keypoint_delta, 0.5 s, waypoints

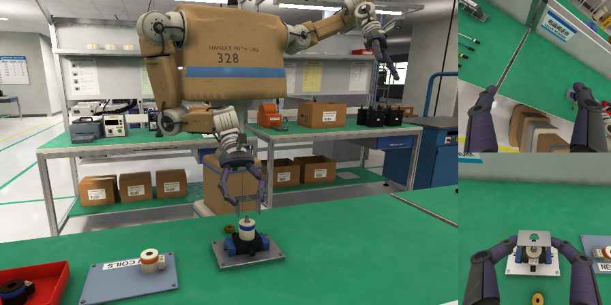R 41 274 621, 20 64 -74, -96 0 -26, 49, tips 0 -34 146, 0 32 146. L 507 -36 934, 10 77 -63, -73 -37 -57, 126, tips 0 75 146, 0 -74 147. Base. Camera 419, 0 25 97, 100 0 0

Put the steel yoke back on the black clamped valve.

R498542502485500496514500504t500518496i500474492 L500500500500500500500500500 B500500500
